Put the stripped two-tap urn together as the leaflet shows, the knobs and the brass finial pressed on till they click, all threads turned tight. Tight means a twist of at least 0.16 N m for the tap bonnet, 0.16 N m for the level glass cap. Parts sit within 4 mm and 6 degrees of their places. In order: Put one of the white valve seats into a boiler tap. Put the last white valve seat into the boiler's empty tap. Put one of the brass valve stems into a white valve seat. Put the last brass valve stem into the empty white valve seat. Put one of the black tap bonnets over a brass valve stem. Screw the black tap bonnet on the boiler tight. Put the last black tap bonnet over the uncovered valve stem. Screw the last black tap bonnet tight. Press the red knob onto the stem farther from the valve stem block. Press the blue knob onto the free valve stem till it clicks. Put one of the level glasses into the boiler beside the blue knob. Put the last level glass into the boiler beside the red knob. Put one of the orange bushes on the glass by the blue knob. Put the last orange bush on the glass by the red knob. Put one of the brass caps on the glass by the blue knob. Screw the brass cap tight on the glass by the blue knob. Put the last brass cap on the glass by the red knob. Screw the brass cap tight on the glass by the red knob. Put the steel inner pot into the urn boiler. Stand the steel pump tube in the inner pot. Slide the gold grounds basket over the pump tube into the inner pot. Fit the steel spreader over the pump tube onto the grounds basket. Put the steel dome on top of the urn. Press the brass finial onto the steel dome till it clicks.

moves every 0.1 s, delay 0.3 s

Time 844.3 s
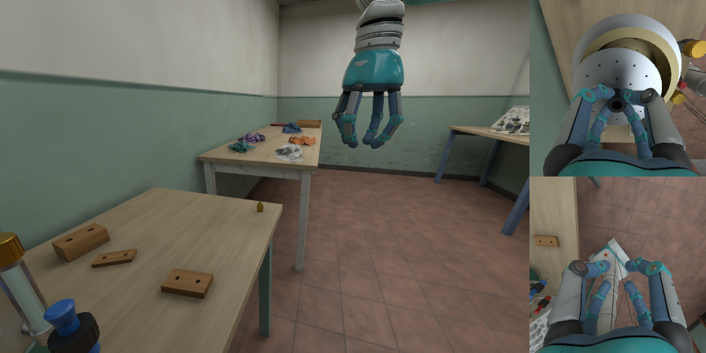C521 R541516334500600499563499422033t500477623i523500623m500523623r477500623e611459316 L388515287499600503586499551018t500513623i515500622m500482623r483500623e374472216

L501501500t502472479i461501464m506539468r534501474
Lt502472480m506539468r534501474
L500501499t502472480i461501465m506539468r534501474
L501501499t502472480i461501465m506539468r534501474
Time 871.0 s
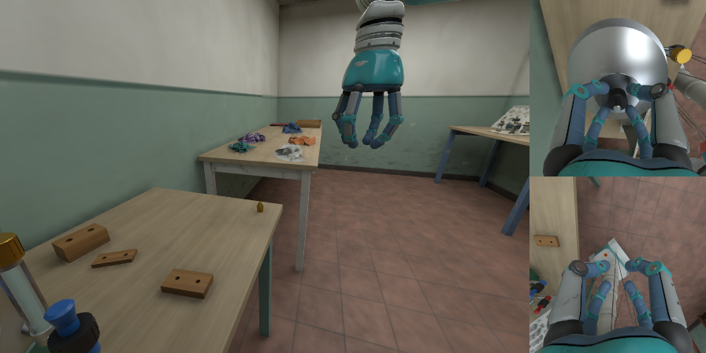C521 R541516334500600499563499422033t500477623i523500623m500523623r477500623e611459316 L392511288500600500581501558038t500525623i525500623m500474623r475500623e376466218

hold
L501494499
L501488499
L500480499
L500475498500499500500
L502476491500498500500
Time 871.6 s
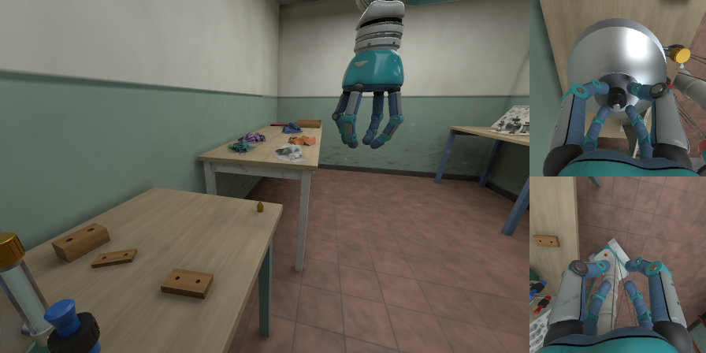C521 R541516334500600499563499422033t500477623i523500623m500523623r477500623e611459316 L393509288500600500581500558039t500526623i525500623m500474623r475500623e376466218

L503482482500496500500
L503489471500494500500
L503496463500491500500
L500504457500486500500
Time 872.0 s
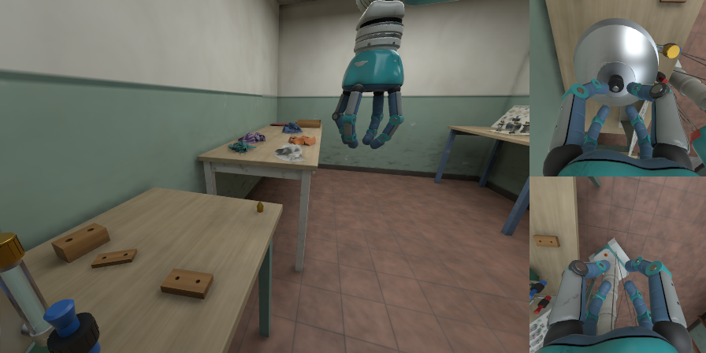C521 R541516334500600499563499422033t500477623i523500623m500523623r477500623e611459316 L393500285500600500580500560039t500526623i525500623m500474623r475500623e376462217

L498511454500481499500
L495517453500478499500
L493520455499478499500
L493521460499483499500
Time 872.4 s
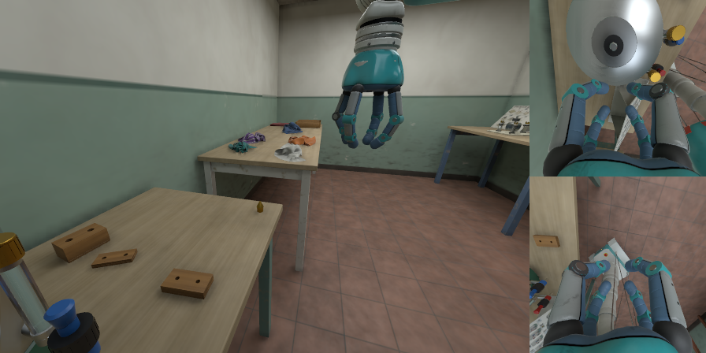C521 R541516334500600499563499422033t500477623i523500623m500523623r477500623e611459316 L393500269499600500568500573039t500526623i525500623m500474623r475500623e371460204

L493521465500487500500
L493518472500492500500
L493514478500495500500
L495510486
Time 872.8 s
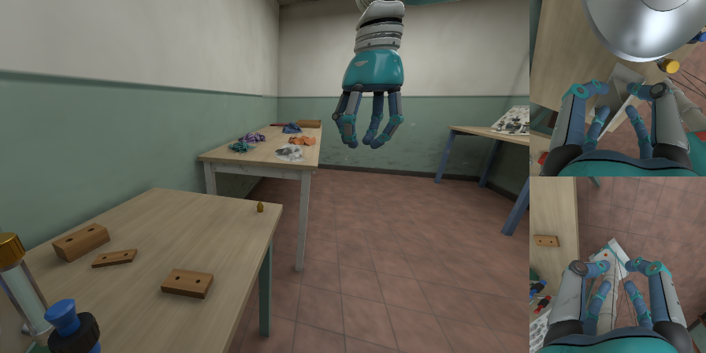C521 R541516334500600499563499422033t500477623i523500623m500523623r477500623e611459316 L391510250500600500544500590039t500526623i525500623m500474623r475500623e369461184

L497506492500499500500
L499502496
hold
hold
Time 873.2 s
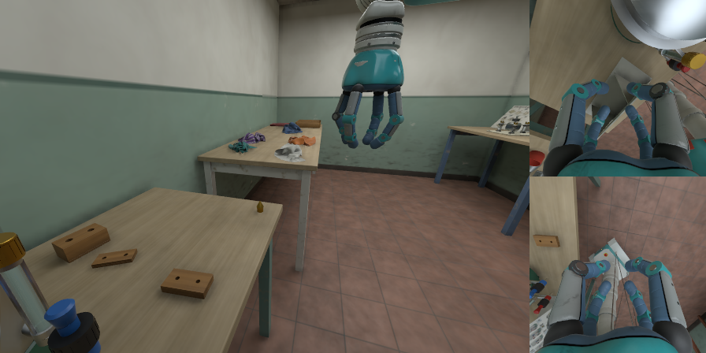C521 R541516334500600499563499422033t500477623i523500623m500523623r477500623e611459316 L388516242500600501538500593039t500526623i525500623m500474623r475500623e369461172

hold
B501500506
B502500516
B502500529
L500498498500499500500 B503501540
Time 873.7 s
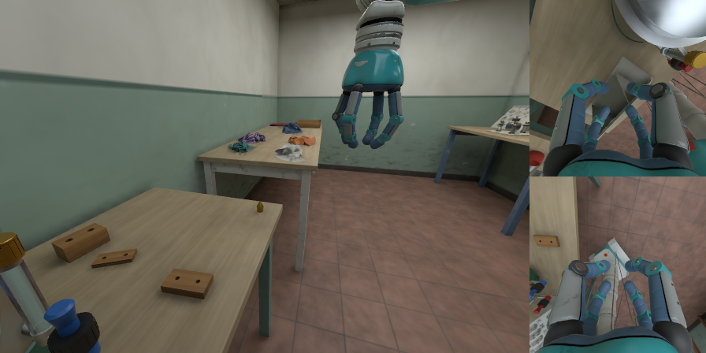C521 R541516334500600499563499422033t500477623i523500623m500523623r477500623e611459316 L388516241500600500537500593039t500526623i525500623m500474623r475500623e370461171

R499499499 B505502548
L499500500 B506503557
L499500500 B506505564
R500498499 B507506568
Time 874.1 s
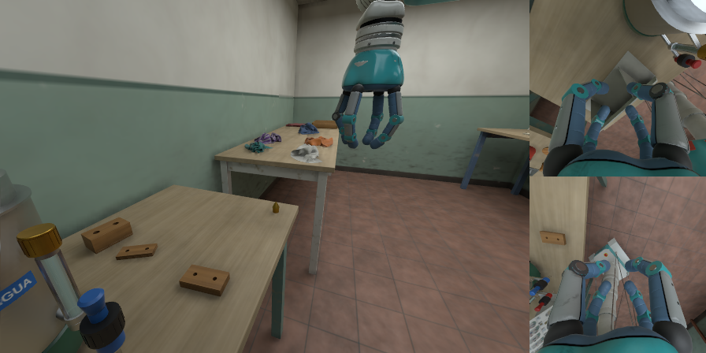C521 R537513331500600500564500423033t500477623i523500623m500523623r477500623e608456312 L384513237500600500536500593039t500526623i525500623m500474623r475500623e365458169

B507509568
B507511567
R499499501 L500499500 B506512566
B506515563
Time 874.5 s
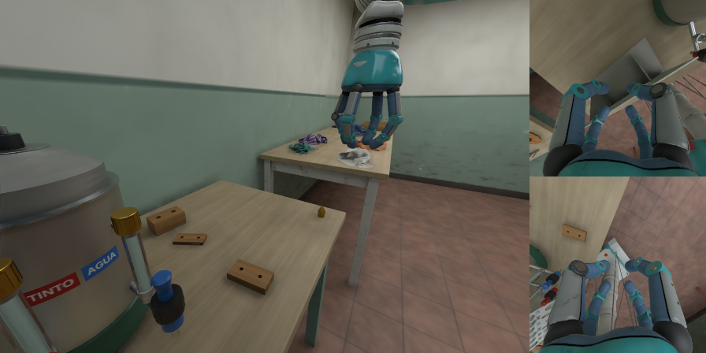C522 R536518335500600500564500423033t500477623i523500623m500523623r477500623e609461314 L384518239500600500535500594039t500526623i525500623m500474623r475500623e366463172

B505517560
R500499499 B505520553
B503522544
L500499500 B502524534
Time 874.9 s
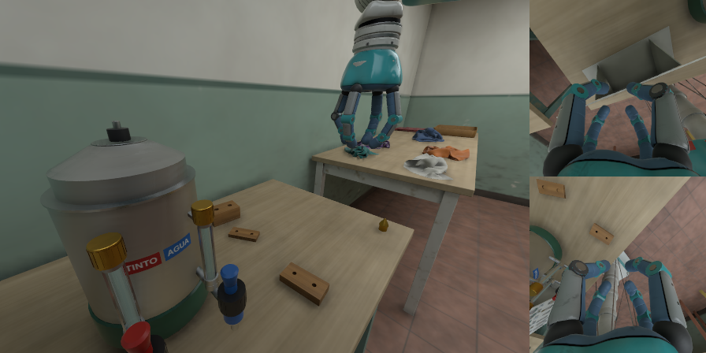C520 R538516337500600499565499424033t500477623i523500623m500523623r477500623e611459317 L387516240500600500534500594039t500526623i525500623m500474623r475500623e369461173

B501525530
B500527521
B498528514
B497529507
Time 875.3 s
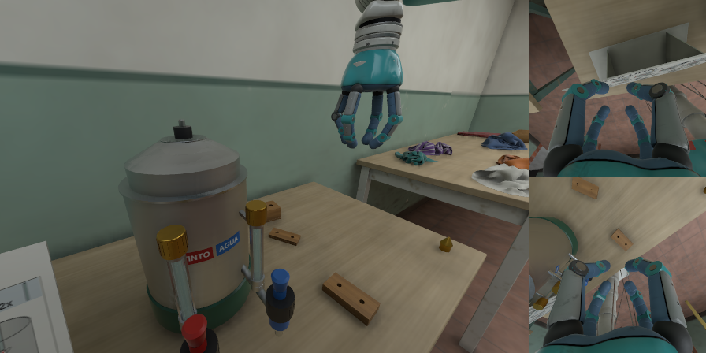C520 R540515336500600499563499423033t500477623i523500623m500523623r477500623e611459316 L387515242500600500536500593039t500526623i525500623m500474623r475500623e368460173

R503498497
hold
L500499501
L500499501
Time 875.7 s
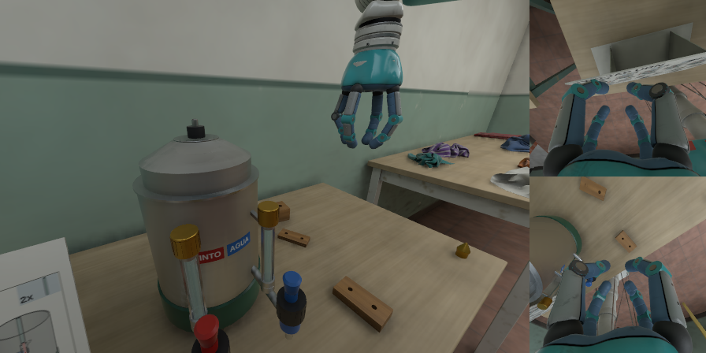C520 R541515335500600499562499422033t500477623i523500623m500523623r477500623e610458316 L386515243500600500538500593039t500526623i525500623m500474623r475500623e367460174

hold
hold
hold
hold
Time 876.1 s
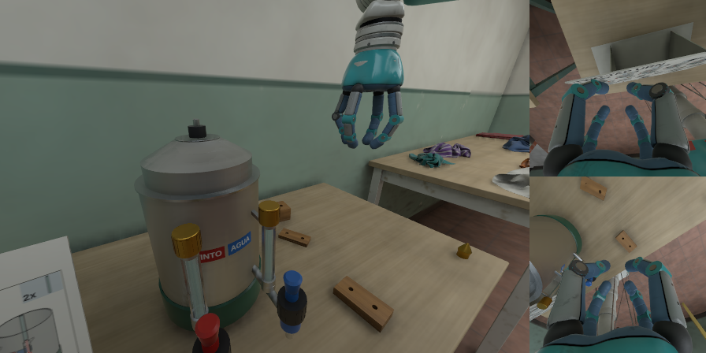C520 R541515335500600499562499422033t500477623i523500623m500523623r477500623e610458316 L386515244500600500538500593039t500526623i525500623m500474623r475500623e367460174

hold
R504500500t500494500i506500500m500506500r494500500 B500500500
R509503501t500488500i512500500m500512500r488500500
R516509503
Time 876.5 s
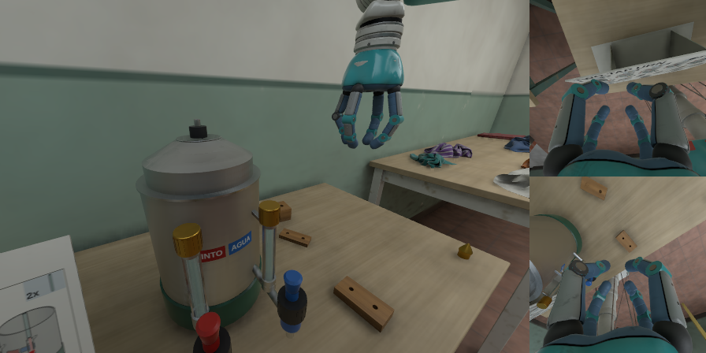C520 R541515335500600499562499422033t500477623i523500623m500523623r477500623e610458316 L386515244500600500538500593039t500526623i525500623m500474623r475500623e367460174

R524514506t500494500
R532520508
R538526509
R544530510
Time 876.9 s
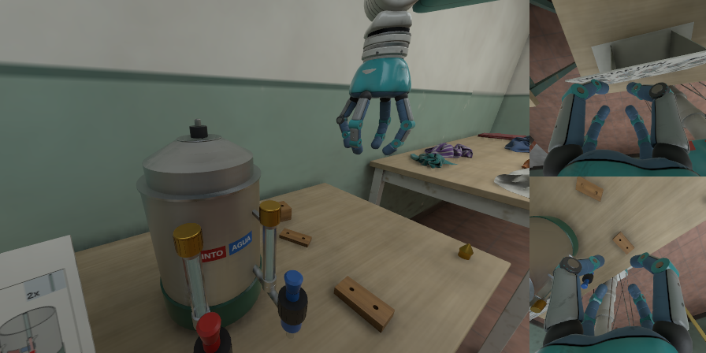C520 R546518337500600499562499422054t500466623i533500623m500533623r467500623e613458314 L386515244500600500538500593039t500526623i525500623m500474623r475500623e367460174

R548532512
R551533511500501500500
R551532512
R551531512501501501500
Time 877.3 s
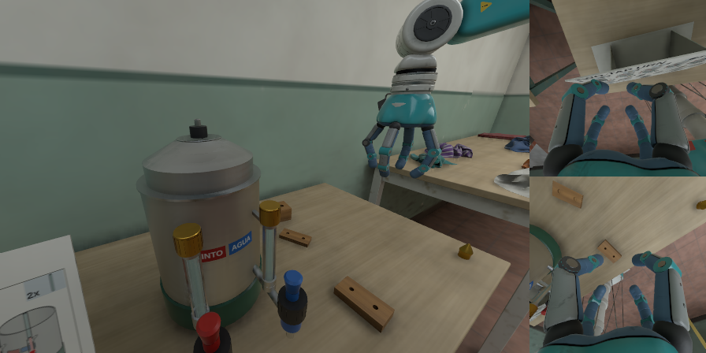C520 R564530341500600499562499422056t500465623i535500623m500535623r465500623e621457305 L386515244500600500538500593039t500526623i525500623m500474623r475500623e367460174

R550531512
R552531512
R551530511
R551529511501501500500
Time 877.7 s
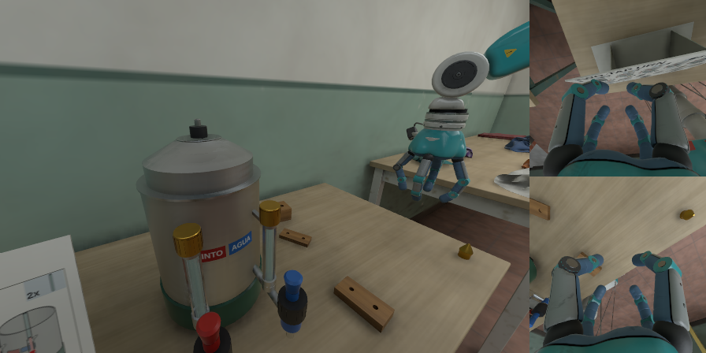C520 R587545346500600499561500421056t500465623i535500623m500535623r465500623e626456298 L386515244500600500538500593039t500526623i525500623m500474623r475500623e367460174

R552529511
R550528511
R547526510
R540523509
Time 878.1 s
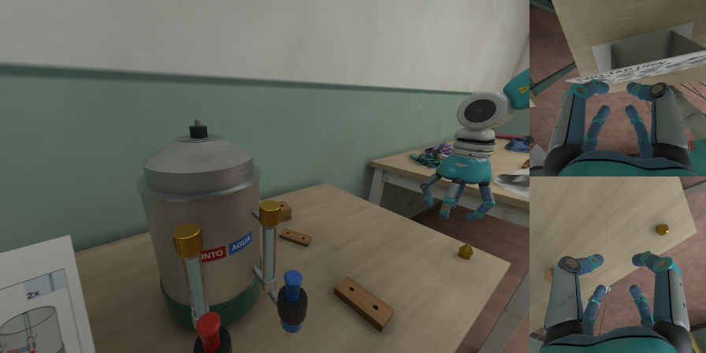C520 R609559351500600500560500420056t500465623i535500623m500535623r465500623e627458298 L386515244500600500538500593039t500526623i525500623m500474623r475500623e367460174

R533519507e496518509
R525516505e495515509
R517514504e496514506
R509511501
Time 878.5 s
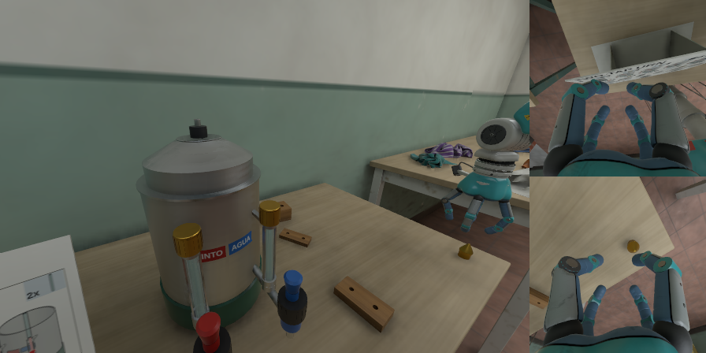C520 R629570355499600500560500420056t500465623i535500623m500535623r465500623e627467302 L386515244500600500538500593039t500526623i525500623m500474623r475500623e367460174

R503508500
L500498500
R500500499
hold
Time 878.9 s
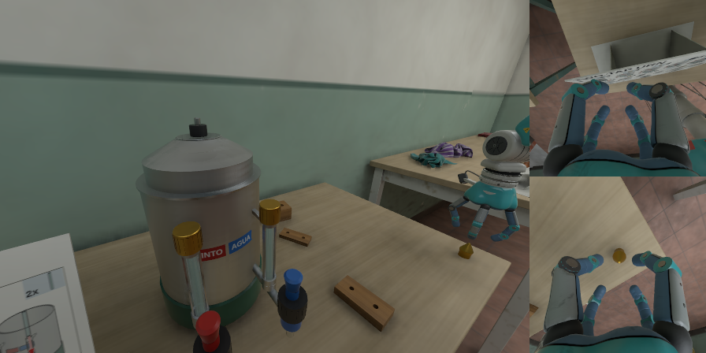C520 R635576356500600500561500420056t500465623i535500623m500535623r465500623e625473305 L386515244500600500538500593039t500526623i525500623m500474623r475500623e367460174

hold
hold
R500502500t500505500i495500500m500495500r505500500
R500507500
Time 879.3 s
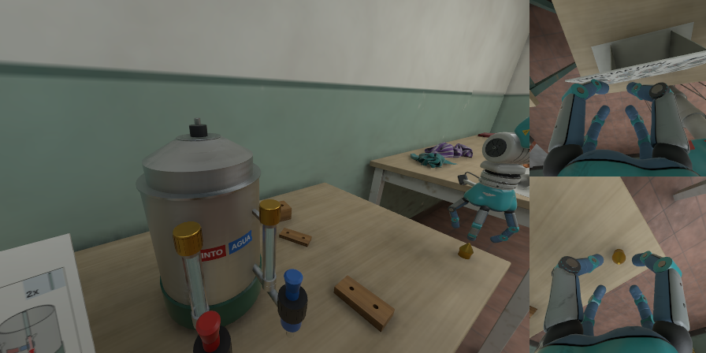C520 R635576356500600500561500420056t500465623i535500623m500535623r465500623e625473305 L386515244500600500538500593039t500526623i525500623m500474623r475500623e367460174

R500515499t500505500i495500500m500495500
R501520499t500505500i495500500m500495500r505500500
R501523499t500505500i495500500m500495500r505500500
R500522500t500505500i495500500m500495500
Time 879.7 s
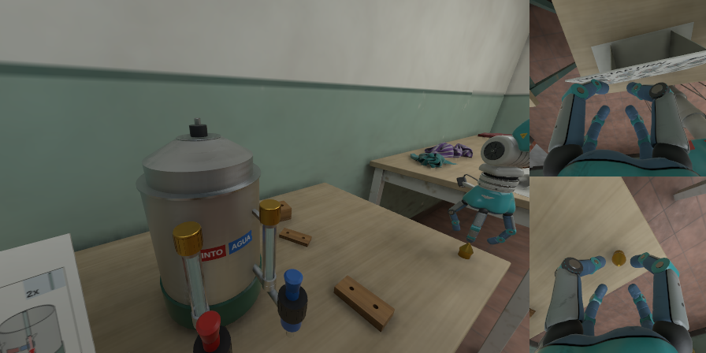C520 R635579356500600500561500420048t500470623i531500623m500531623r469500623e625475305 L386515244500600500538500593039t500526623i525500623m500474623r475500623e367460174

R500518500t500505500i495500500m500495500r505500500
R500513500t500505500i495500500m500495500r505500500
R501509499t500505500i495500500m500495500
R500505499t500505500i495500500m500495500r505500500
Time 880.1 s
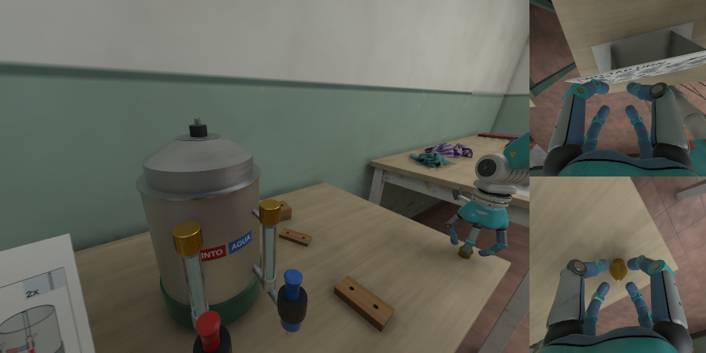C520 R635589356500600500561500420037t500475623i526500623m500526623r474500623e623483307 L386515244500600500538500593039t500526623i525500623m500474623r475500623e367460174

R500501501t500505500i495500500m500495500r505500500
Rt500505500i495500500m500495500r505500500 L500499499
Ri495500500m500495500r505500500
Rt500500499i499500500m500499500r505500500
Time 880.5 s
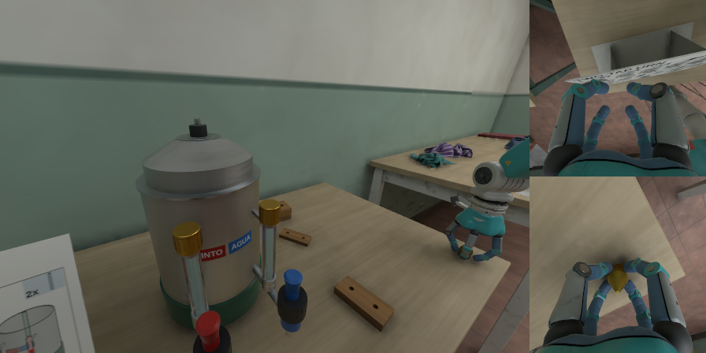C520 R635593356500600500561500420026t500481623i520500623m500520623r479500623e621487308 L386515244500600500538500593039t500526623i525500623m500474623r475500623e367460174

Rt500499499i500500499r505500500
Rt500508496i489500495m500489495r508500496
Rt500519490i474500485m500474485r522500486
Rt500524486i467500478m500468478r529500478
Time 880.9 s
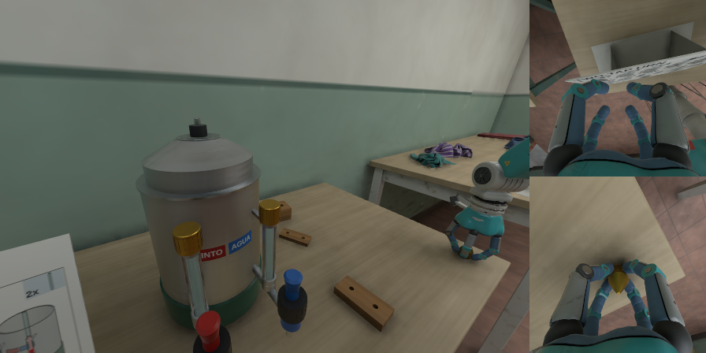C520 R635593357500600500561500420022t500483624i519500624m500518624r483500624e621488308 L386515244500600500538500593039t500526623i525500623m500474623r475500623e367460174

R500499499t500522487r528500480
Rt500520488m500468478
R500498500r526500482
R501494500
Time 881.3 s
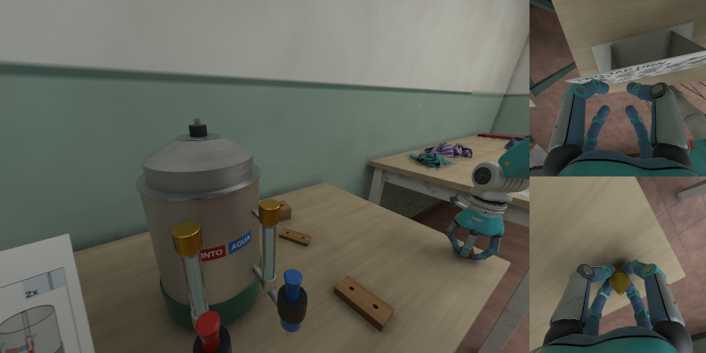C520 R635593356500600500561500420017t500486622i517500623m500517623r486500622e621488308 L386515244500600500538500593039t500526623i525500623m500474623r475500623e367460174

R500489500
R494484499
R487480498
R477476497t500523485i465501475m500465474r529501479
